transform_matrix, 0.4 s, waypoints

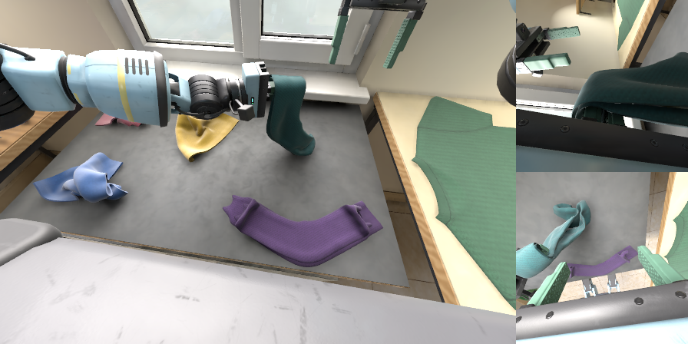R 634 -140 422, -29 0 -96, 0 -100 -1, 100. L 624 -16 353, 38 -93 -4, 6 7 -100, 4. Base. Head 9 57. Camera 227 10 591, 53 8 -84, 15 -99 0
right matrix: 0.958 0.001 -0.287 0.634 0.003 -1.000 0.005 -0.140 -0.287 -0.005 -0.958 0.422; gripper: 0.100
left matrix: -0.925 0.058 0.377 0.624 -0.373 0.067 -0.926 -0.016 -0.079 -0.996 -0.040 0.353; gripper: 0.004
base: 0.000 0.000 0.000
head: 0.149 1.000

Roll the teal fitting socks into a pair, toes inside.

right matrix: 0.916 -0.258 -0.308 0.635 -0.241 -0.966 0.094 -0.138 -0.321 -0.012 -0.947 0.415
left matrix: -0.918 -0.177 0.355 0.616 -0.357 -0.026 -0.934 -0.020 0.175 -0.984 -0.040 0.352; gripper: 0.000
base: -0.001 0.000 0.000
head: 0.150 1.000
